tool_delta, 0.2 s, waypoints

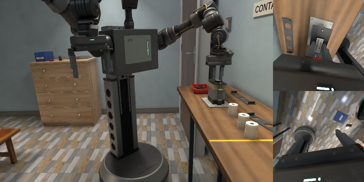R -158 96 631, 0 100 0, -78 0 -63, 110. L 404 211 919, 0 100 0, -100 0 7, 23. Base. Camera 1160, -1 27 96, 100 5 0

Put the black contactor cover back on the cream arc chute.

R501500500 L499501503500500500477
